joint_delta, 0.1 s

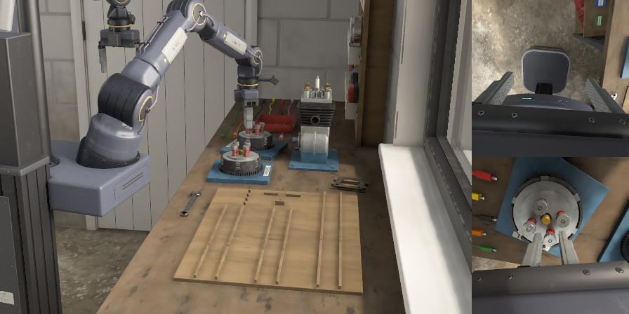R joints -3 55 -34 62 10 62 40, 598 -354 96, 0 0 -100, -87 -49 0, 25. L joints -46 28 -6 93 -13 74 46, 377 -20 291, 0 0 -100, 0 -100 0, 110. Torso joints 532. Base. Camera -1390 -1011 668, 90 31 -31, 33 -94 0

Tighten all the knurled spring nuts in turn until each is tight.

R500500500500500500500475 B500500500
